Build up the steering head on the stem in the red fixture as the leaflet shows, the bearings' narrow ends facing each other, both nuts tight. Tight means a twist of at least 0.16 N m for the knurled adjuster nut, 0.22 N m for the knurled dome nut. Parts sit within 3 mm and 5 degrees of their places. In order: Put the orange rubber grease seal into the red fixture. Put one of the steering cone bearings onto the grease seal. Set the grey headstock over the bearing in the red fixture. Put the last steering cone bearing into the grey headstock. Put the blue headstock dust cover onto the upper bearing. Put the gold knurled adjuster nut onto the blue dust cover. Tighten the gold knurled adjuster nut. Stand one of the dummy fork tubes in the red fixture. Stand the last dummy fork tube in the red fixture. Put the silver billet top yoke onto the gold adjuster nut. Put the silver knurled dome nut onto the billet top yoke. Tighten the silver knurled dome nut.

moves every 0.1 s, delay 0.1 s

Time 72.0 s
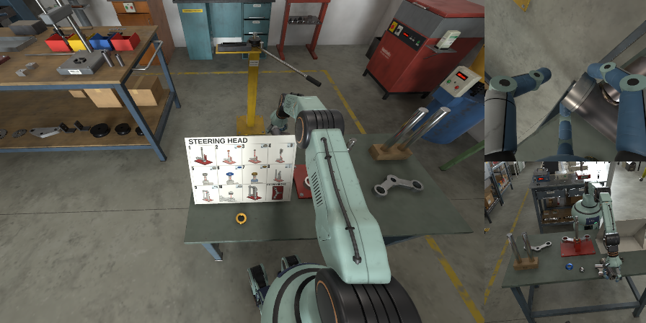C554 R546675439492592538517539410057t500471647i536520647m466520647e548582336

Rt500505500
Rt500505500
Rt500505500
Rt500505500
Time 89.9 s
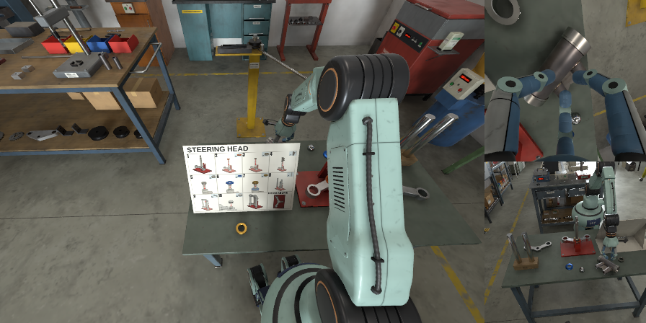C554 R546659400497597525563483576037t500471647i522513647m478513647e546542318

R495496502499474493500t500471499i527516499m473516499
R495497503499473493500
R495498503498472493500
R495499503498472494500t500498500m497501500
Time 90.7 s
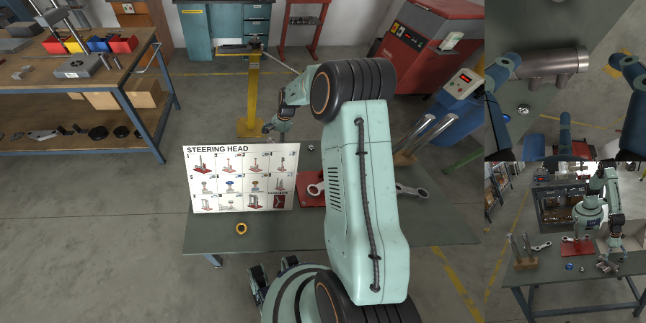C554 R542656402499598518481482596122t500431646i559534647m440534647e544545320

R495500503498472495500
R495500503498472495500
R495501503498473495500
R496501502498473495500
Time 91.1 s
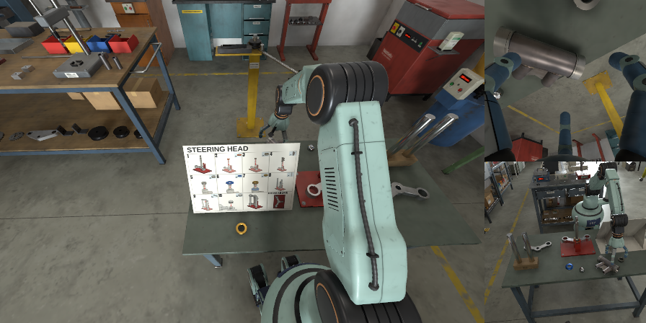C554 R539656404500599515441488580122t500431647i560534647m440534647e542547321

R496501502498472496500
R495501502498472496500
R495501503498472496500
R495501503498473496500
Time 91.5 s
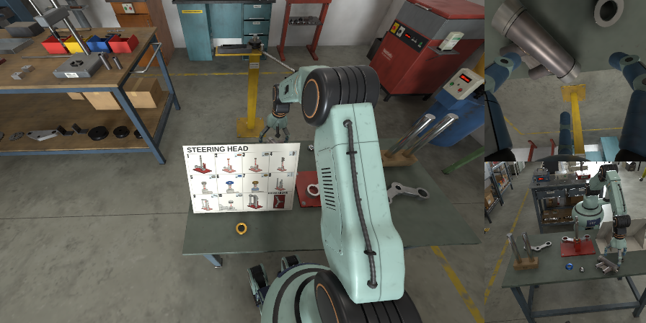C554 R537657404500599512413495549122t500431647i560534647m440534647e541550323

R496501502498472496500
R496502502497472497500
R495502502497472497500
R495502503498472497500
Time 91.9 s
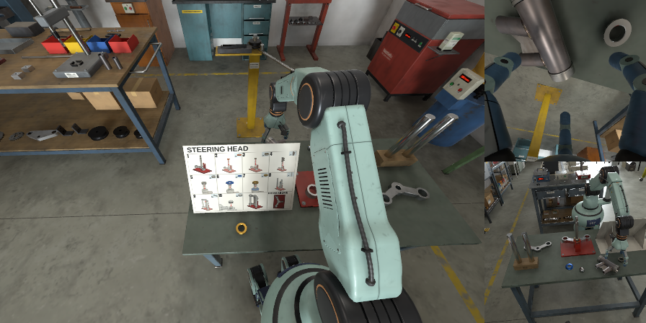C553 R536657405501600508400501509122t500431647i560534647m440534647e540553325

R495503502498472497500
R495504503497472498500
R495504503497473498500
R495505502498474498500
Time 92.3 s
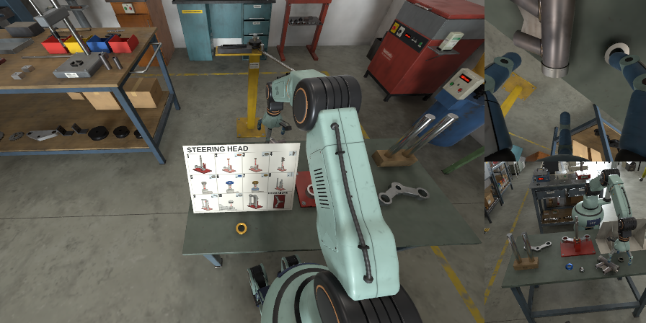C553 R534658406502600506404504472122t500431647i560534647m440534647e539556326

R496505502498477498500
R497505502498482499500
R498506501499489500500
R499505500500495500500
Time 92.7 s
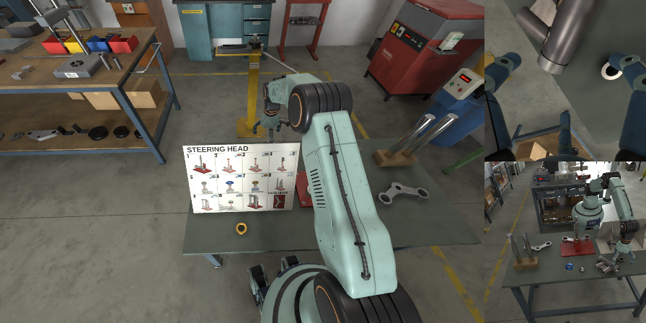C554 R532661407503600503421504439122t500431647i560534647m440534647e538560328

R500503500
hold
hold
hold
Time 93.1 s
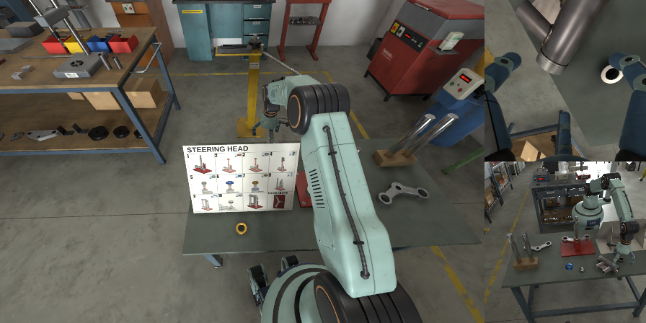C554 R532662407503600503422505437122t500431647i560534647m440534647e538560328

hold
hold
R501501500
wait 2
R499510499
R498519499
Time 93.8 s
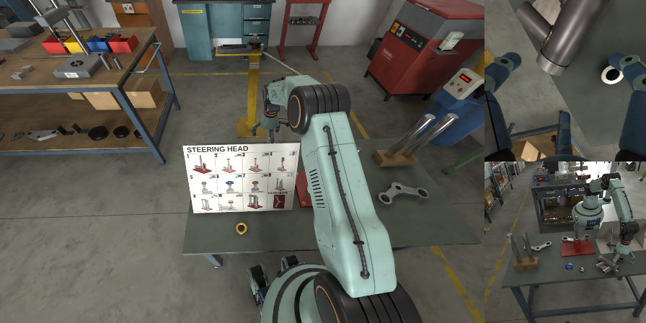C554 R532663407503600503422505438122t500431647i560534647m440534647e538561328

R498521499499501500500
R499516500
R500513500
R500512500
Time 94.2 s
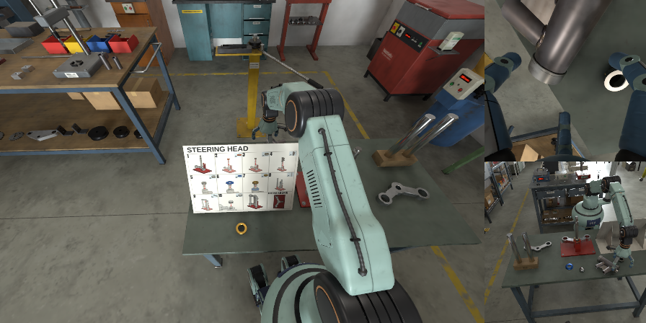C554 R531671407503600502421504438122t500431647i560534647m440534647e537566330

R500512500
R500512500
R500510501
R500509500
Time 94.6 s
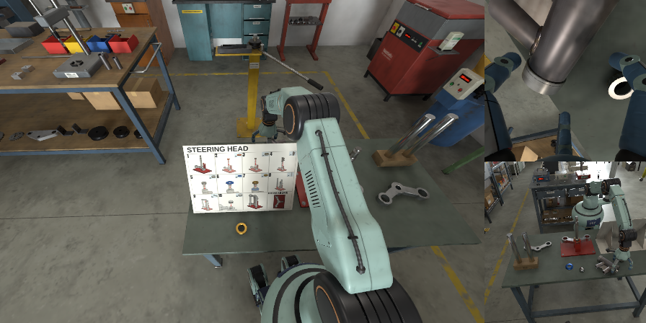C554 R531676407503600502421504438122t500431647i560534647m440534647e537569331

R500506500
hold
R500500500
hold
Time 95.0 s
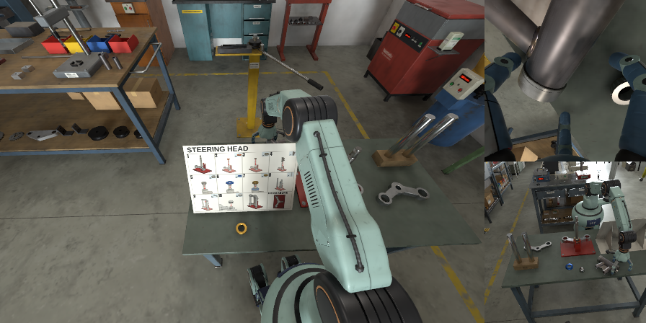C554 R531678407503600502422504438122t500431647i560534647m440534647e537570332

Rt500506500i495497500m505497500
R500500500501500499500t500512500i489494500m510494500
Rm510494500
R500499500t500508500i491495500m510495500
Rt500503501i492495501m508496501
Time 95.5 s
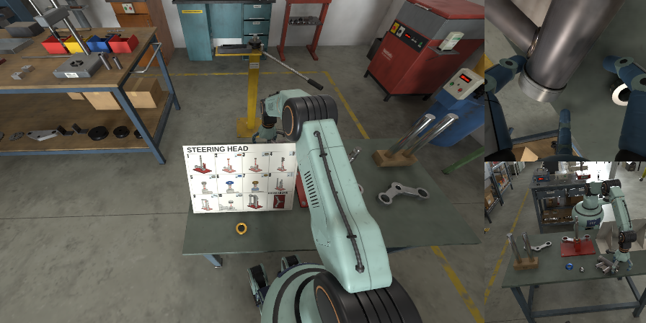C554 R532678407504600503422505438102t500440646i550529647m449529647e537569332

Rt500515500i477487498m523487498
Rt500529497i463479490m537479490
Rt500532495i463479487m537479487
Rt500495500i516510502m484509502
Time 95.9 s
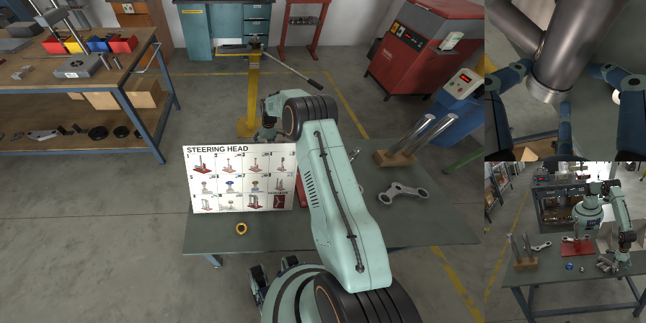C554 R532678407504600503422505438062t500452647i529517645m470517645e537569332

Rt500487500i529513504
Rt500485500i534515503
Rt500494500i515506500
Rt500501500i502500499
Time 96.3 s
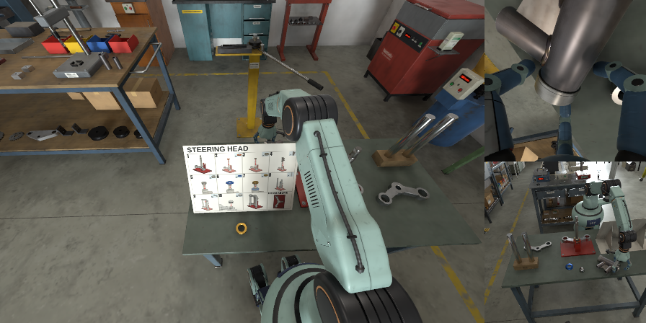C554 R532678407504600503422505438087t500446647i545527647m459524647e537569332

R500493500i496497500m498501499
R500482500t500502500
R500474500
R500471500t500502500i498499500m502499500
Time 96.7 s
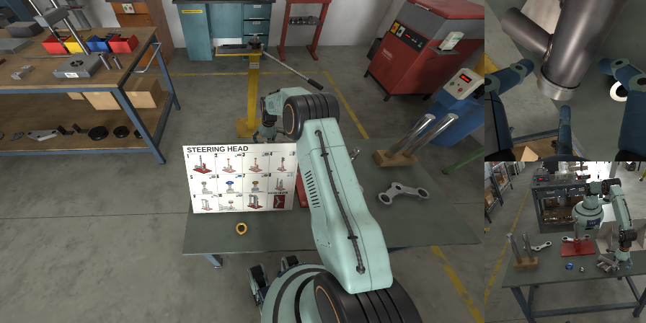C554 R531673407504600503422505438091t500447647i547527647m455526646e537565330

R500477500501512500500t500511500i490494500m509495500
R500485500502529500500
R500491500504542500500t500506499i493496499m508495499
R500494500505547501500t500501500i499499500m501499500
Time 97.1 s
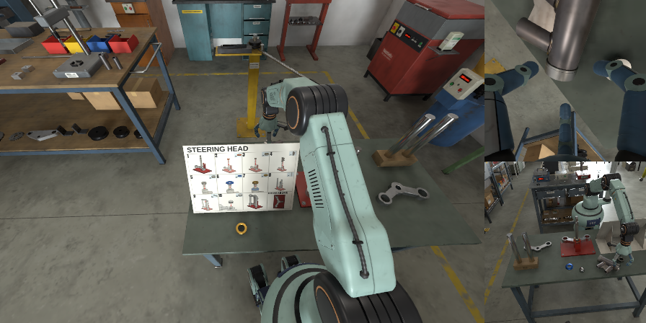C553 R531664407505600504410506456075t500455647i540523647m461523647e537561328

R500495500505549501500t500508499i490494498m509495499
R500496500505550501500t500501500i499500500m500500501
R500497500505549502500i499500500
R500497500506549502500t500497501i503502501
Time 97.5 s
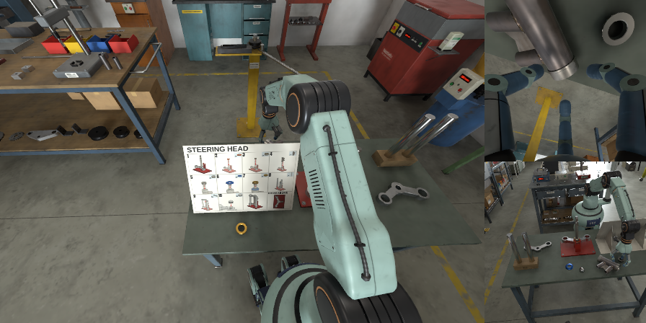C554 R532662407508599507404506527061t500461646i533519646m467519646e536558327

R500496500507550502500
R500496500507549503500
R500497500507549504500
R500497500508549504500
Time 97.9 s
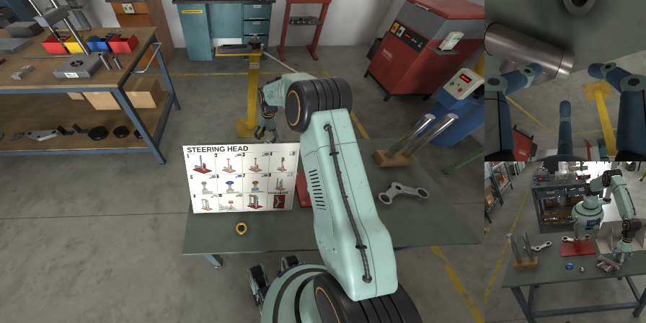C554 R532660407510599510447497585068t500458647i536521647m464521647e536556326

R500497500508549504500
R500497500508548504500
R500497501508549504500
R500497501509548505500
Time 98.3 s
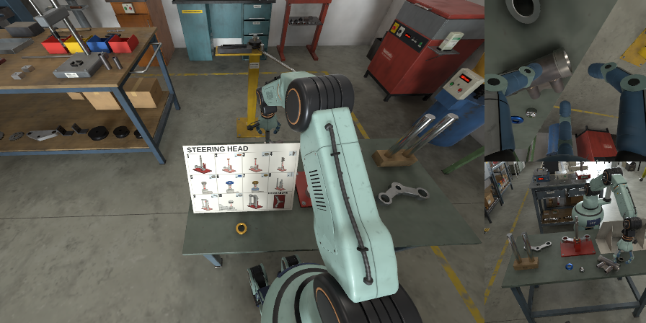C554 R532659407513598514518484597068t500458647i536521647m464521647e535554324

R500497501510548506500
R500496500510548506500
R501497500510548506500
R501498502510547506500
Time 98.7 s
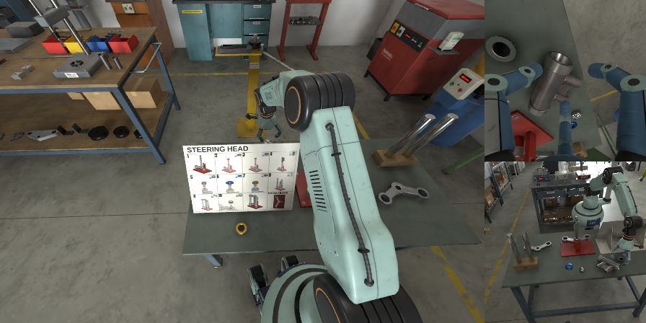C553 R532657408517597517584477550068t500458647i536521647m464521647e534552323

R501500502511547507500
R501502501511547507500
R501504501511547508500
R500505501512546508500
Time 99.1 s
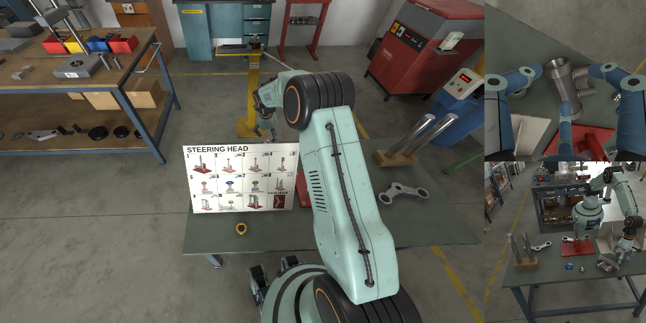C554 R532658408519596520598483489068t500458647i536521647m464521647e533552323

R500505500510539507500
R500505500508531506500
R500504500505519503500
hold
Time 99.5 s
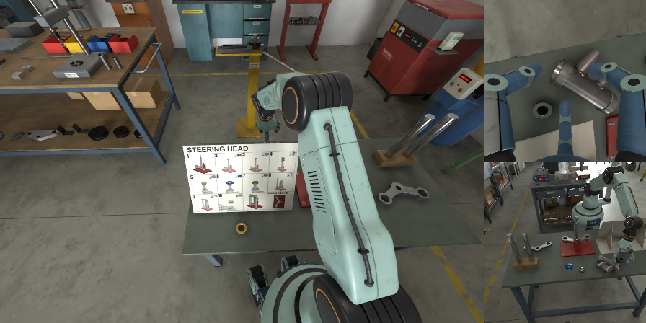C554 R533660409521595522573500432068t500458647i536521647m464521647e533553323

hold
R500511499
R501521499
R501521500
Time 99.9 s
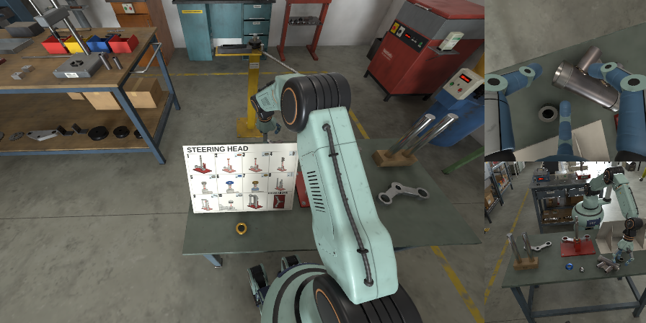C553 R533662409522595522571500430068t500458647i536521647m464521647e532554324

R500515500
R500513500
R500512500
R500512500
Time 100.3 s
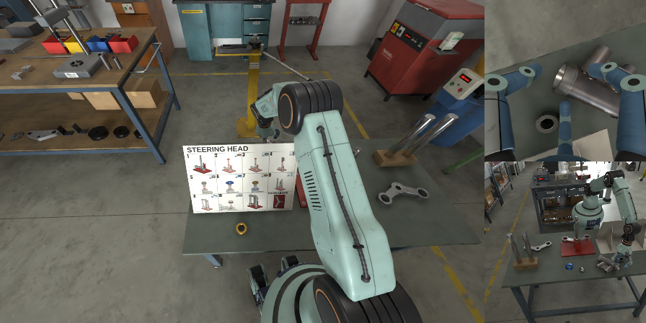C553 R533670408522595522571500430068t500458647i536521647m464521647e532558326

R500512500
R500511500
R500510500
hold
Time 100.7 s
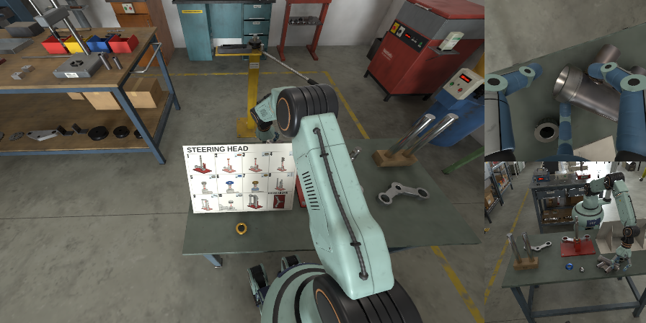C554 R533675408522595522571500430068t500458647i536521647m464521647e532561327

hold
hold
Rt500506500i495498500m505497500
hold
Rt500506500i495498500
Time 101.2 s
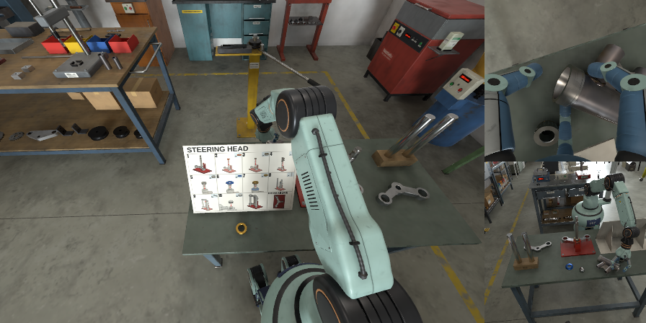C554 R533676409522595522571500430064t500461647i535519647m465520647e532562328

Rt500506500i495498500m505497500
Rt500506500i495498500m505497500
Rt500506500i499500500m502499500
R500501500t500506500m501500500
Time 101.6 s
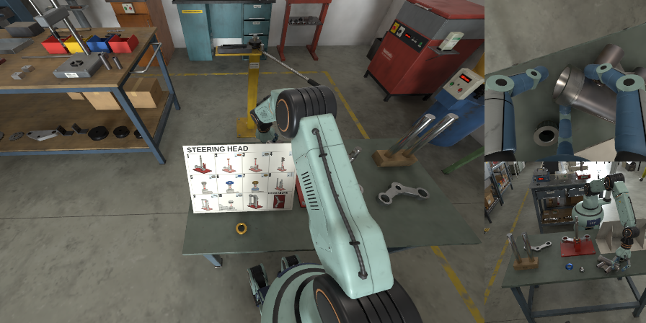C554 R533676408522595522571500430053t500468647i532517647m469518647e532562328

Rt500506499m500500499
Rt500506499
R500500500t500505500
Rt500504501m501500500
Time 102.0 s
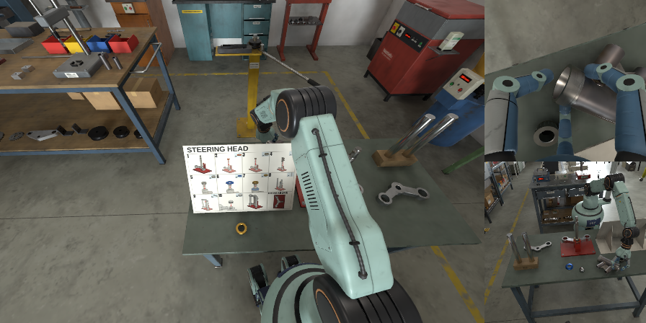C554 R533676408522595522571500430049t500476646i533517647m469518647e532562328

Rt500504501
Rt500505500
Rt500506500
Rt500506500
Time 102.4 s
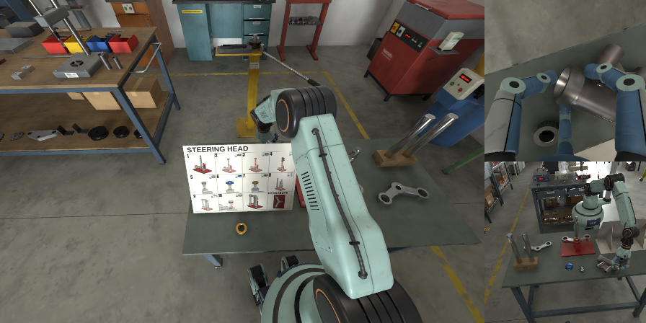C554 R533676408522595522571500430046t500480647i533517647m469518647e532562328

Rt500506500
Rt500506500
Rt500506500
Rt500506500
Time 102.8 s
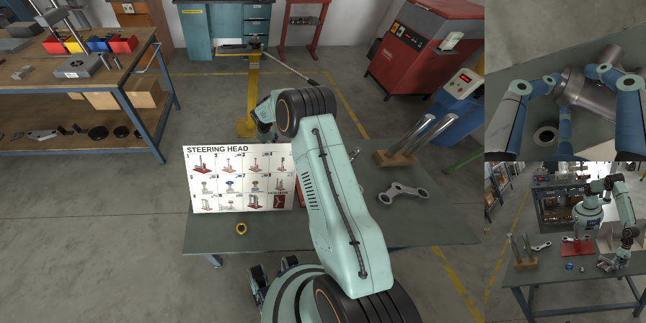C554 R533676408522595522571500430040t500489647i533517647m469518647e532562328

Rt500506500
Rt500504497i493498498m506497498
Rt500512492i480490493m520489493
Rt500521484i466482483m533481483
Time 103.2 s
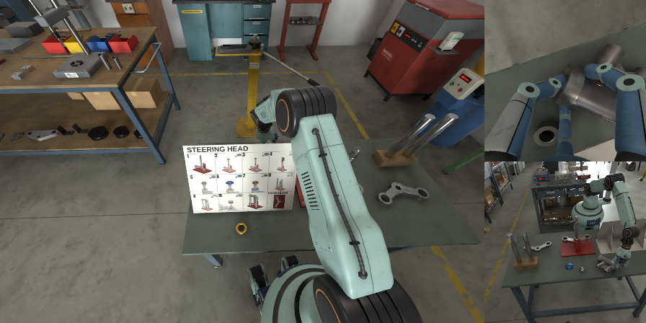C554 R533676408522595522571500430034t500495645i532517647m470517646e532562328

Rt500524480i459478474m540478474
Rt500519484i459480474m540480474
Rt500513490i459483476m540482475
Rt500508495i459487477m540485477
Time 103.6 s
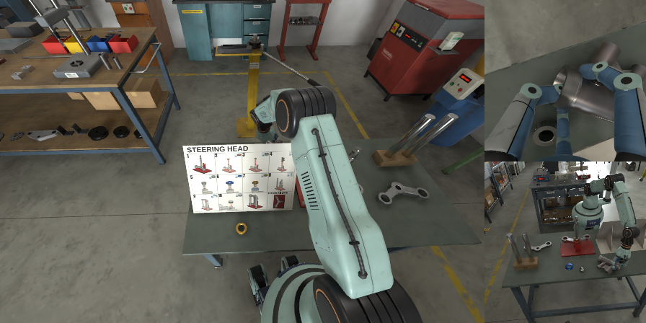C553 R533676408523595521571499430031t500508636i530510644m472511644e531562328

Rt500503499i458489476m541487476
Rt500503499i457489476m542488476
Ri457490476
Ri457490475m541489476
Ri457491476
Rt500504497m542490476
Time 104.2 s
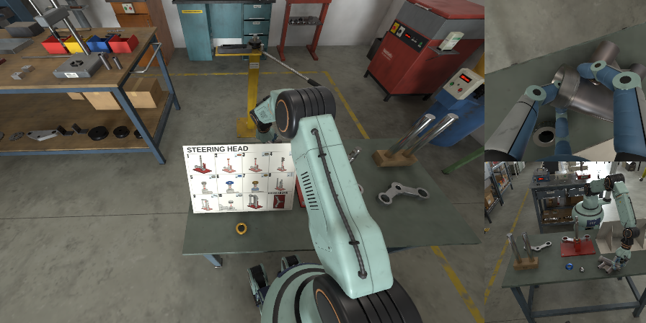C554 R533676408522595522571499430030t500509637i529508644m472509644e531563328

Rt500503498
Ri456491475
Rt500503498i456492475
Rt500503498
R500497500501500502500t500502499m542491476
R501493499503500504500t500501499
R502489498506500506500i456493475
R504485498508500509500t500501499i455493474m543491475
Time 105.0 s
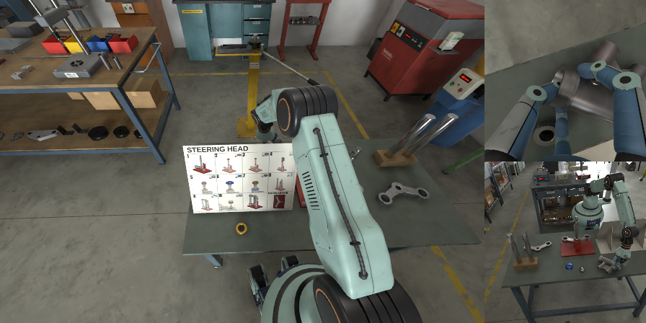C554 R533675408519595525571504430029t500508638i529508644m472509644e533559326

R505483497509499510500t500501500m543492475
R504482496508498509500t500500501
R502484496506498507500i456494475
R501488497504498504500
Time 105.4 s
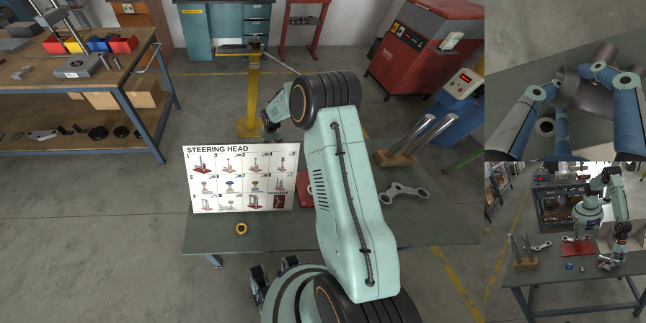C554 R534669407507594535571520432029t500507638i529509644m472509644e537551323

R501492497502498502500t500512489i461485478m538486478
R500495498501498501500
Rt500509492i461485477m539487478
R500498500t500504497i461487477m540488478
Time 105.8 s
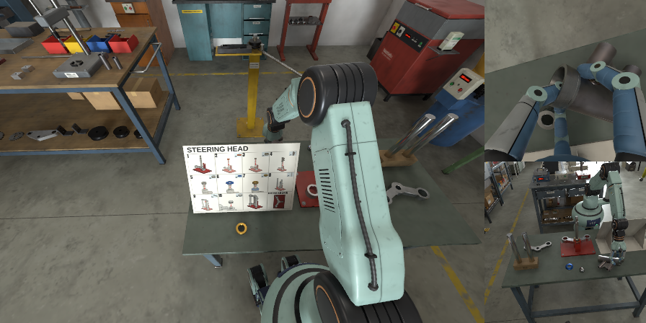C554 R535666406502592538572525435032t500512634i529508644m471506643e539547321

Rt500503498
Rm540489478
Ri460488477m540490478
R499498499501499500500t500505496i460489477m540491478
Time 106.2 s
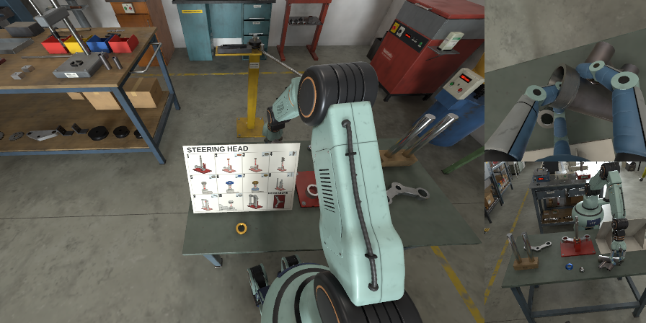C554 R535666406502593538572525435031t500511635i529507644m471505643e539547321

R499496497502497500500
R499494495502496501500t500504497
R500492494501495502500t500503498i460489476
R500492493501493502500t500502499m541492477
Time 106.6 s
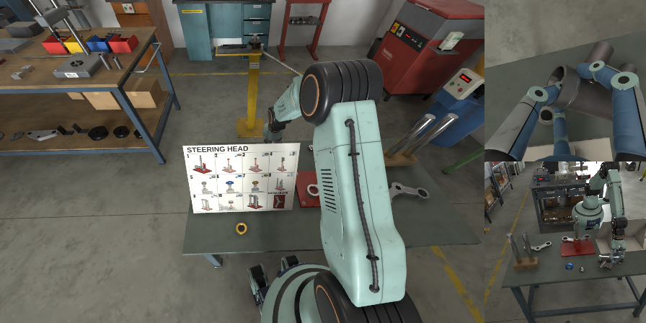C554 R534664404499592538575526440031t500512634i529507644m471504643e540545319

R500492492501492501500i459490476
R501492491500493501500t500501500m542494477
R501492491499493501500
R502492491499492500500t500500501
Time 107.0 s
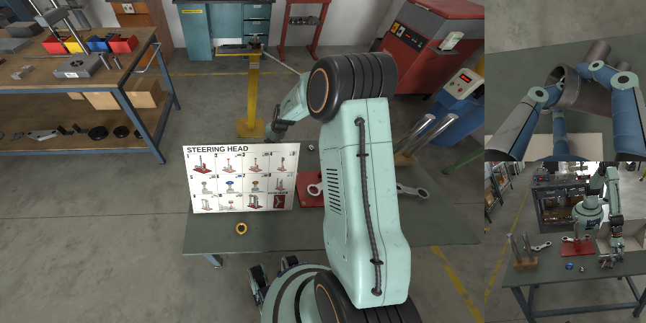C554 R534661401492592538581528449032t500513634i529506644m472503643e542541316

R502492491499491500500t500504496i461489478m538492480
R503492491499490500500
R503494491499490501500i461489478m538493480
R504492490499491501500
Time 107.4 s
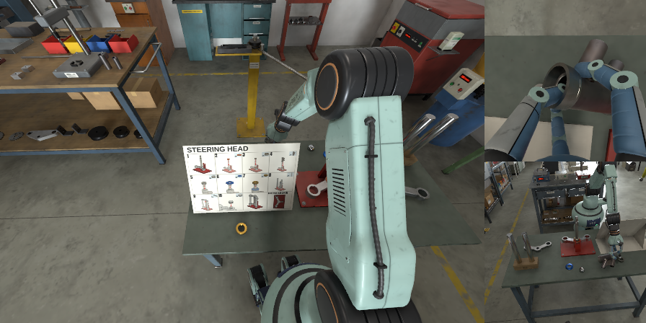C554 R535659397486593535587528460033t500515632i529504644m472499642e544538315

R505492489499491501500
R506492490500490501500
R507494490500490502500
R508494491499489503500
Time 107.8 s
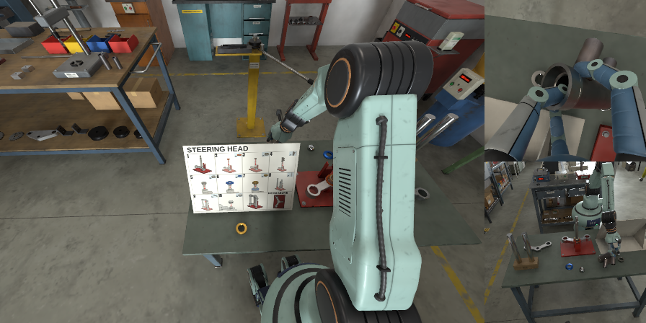C554 R537657394480593532591530472033t500515632i529504644m472497642e546536313

R509494491499489504500
R510493492499489505500t500501499
R510493492499489506500
R511493494500489508500
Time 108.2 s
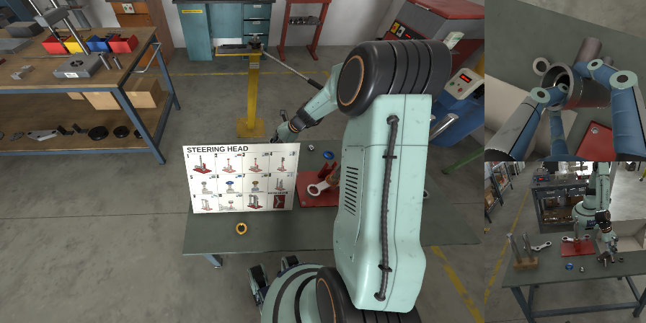C554 R540655390468591526592536486033t500516632i529504644m472496641e551536312

R510494496500490508500
R508495497500493506500
R505496498500496503500
R503496498500498501500
